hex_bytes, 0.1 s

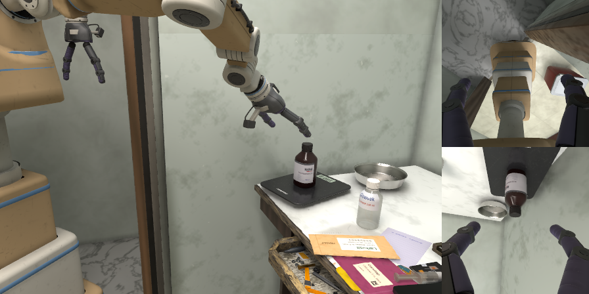R 175 226 875, 57 69 45, -62 -1 79, 102, tips 0 -59 146, 0 59 147. L -399 110 1015, 0 100 0, 87 0 -48, 126, tips 0 75 146, 0 -74 147. Camera 430, 0 30 95, 100 0 0

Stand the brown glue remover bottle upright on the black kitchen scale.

done
